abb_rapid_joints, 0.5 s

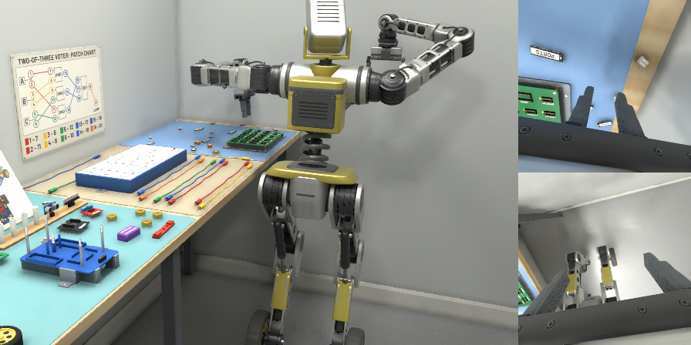R joints 131 45 -100 111 -57 99 -114, 354 -171 266, 0 -1 -100, 0 -100 1, 110. L joints 82 72 -81 87 -85 90 -80, 444 411 69, 0 -14 -99, 100 -9 1, 33. Torso joints 329. Base. Camera -1748 -331 536, 91 28 -30, 30 -95 2
T_ROB_R: MoveAbsJ [130.6,45.4,-99.9,111.0,-56.9,98.5,-114.5], vmax, fine, tool0;
T_ROB_R: g_MoveTo 110.0;
T_ROB_L: MoveAbsJ [82.2,71.5,-81.0,87.3,-84.7,89.6,-79.5], vmax, fine, tool0;
T_ROB_L: g_MoveTo 32.6;
Set_torso [329.3];
Set_base [0.0,0.0,0.0];

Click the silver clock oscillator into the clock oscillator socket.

T_ROB_L: MoveAbsJ [71.1,79.5,-77.7,81.7,-68.5,60.8,-51.0], vmax, fine, tool0;
T_ROB_L: g_MoveTo 30.7;
Set_base [0.0,-0.1,0.0];
